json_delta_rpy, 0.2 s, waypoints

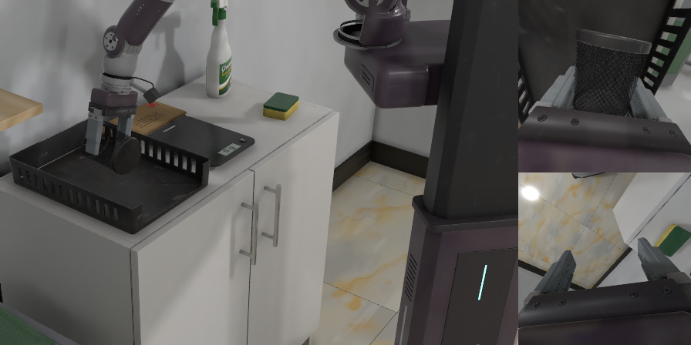R 413 30 221, 0 0 -100, 0 100 0, 94. L 215 688 87, -22 20 -96, -66 69 29, 77. Camera -1377 715 914, 85 -19 -49, -20 -98 4

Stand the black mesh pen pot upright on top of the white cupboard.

{"right": {"position": {"x": -0.7, "y": -0.6, "z": 0.3}, "rotation": {"roll": 0.1, "pitch": -0.1, "yaw": 0.0}}, "left": {"position": {"x": 27.5, "y": -51.5, "z": 67.7}, "rotation": {"roll": 5.9, "pitch": -12.4, "yaw": -9.6}, "grip": 0.72}}
